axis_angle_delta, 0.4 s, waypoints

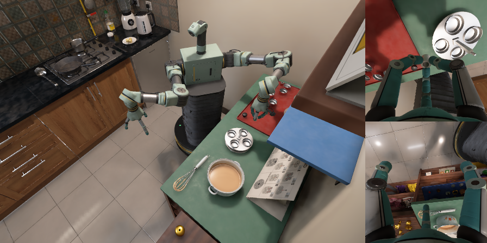R 427 -485 188, 0 0 -100, 0 100 0, 142, tips 0 -82 147, 71 41 147, -71 41 147. L 522 223 181, 0 1 -100, 73 -68 -1, 16, tips 0 15 145, 14 -8 145, -15 -8 145. Base. Camera 1181 -296 1069, -63 6 -77, 18 98 -6

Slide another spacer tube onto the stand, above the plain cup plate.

right position: 0.0 -0.1 0.0; rotation: 0.51 -0.84 -0.20 0.1
left position: 4.1 -9.6 3.3; rotation: -0.03 -0.02 -1.00 2.4; gripper: 0.1; thumb: 0.0 -1.6 -0.8; index: -2.0 1.1 -1.3; middle: 2.1 1.1 -1.3
